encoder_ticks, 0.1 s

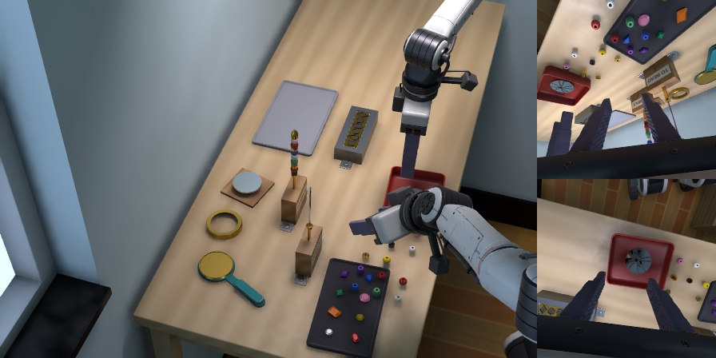R joints 103 68 -110 121 -90 80 -111, 381 -299 99, 1 0 -100, 29 96 0, 70. L joints 104 15 -117 103 -109 27 -140, 484 -114 130, 31 -60 -74, 89 46 0, 52. Torso joints 378. Base. Camera 698 888 1279, -2 -70 -72, -100 5 -2
3223,2821,793,3424,1023,2961,782,70,3234,2224,713,3215,806,2355,459,52,378,0,0,2048

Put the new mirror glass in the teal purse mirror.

3232,2855,789,3341,1037,2974,666,70,3234,2224,713,3215,807,2355,459,52,378,0,0,2048
